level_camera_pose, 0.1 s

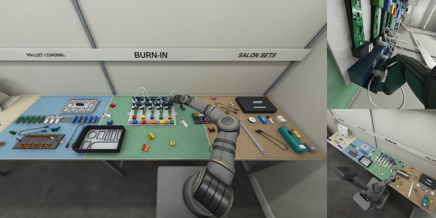R 50 629 679, 0 59 81, -100 -1 0, 5, tips 15 26 90, 16 49 93, 5 38 52. Base. Head 0 48. Camera 699, 0 74 67, 100 0 0
R513657420500559581400499500005t500500500i500500500m500500500 B500500500 E500500

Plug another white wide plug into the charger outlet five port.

R512658419499552586400498500000t501507497i500491496
